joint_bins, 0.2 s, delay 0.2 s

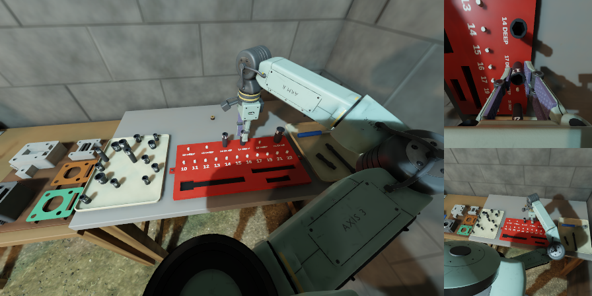R joints 76 106 -77 106 -71 98 -56, 656 -162 68, 0 0 -100, 100 -2 0, 22. Torso joints 580. Base. Camera 234 -12 460, 68 -11 -73, -16 -99 0

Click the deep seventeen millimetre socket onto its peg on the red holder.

128 129 129 128 129 129 128 0 128 128 128 128
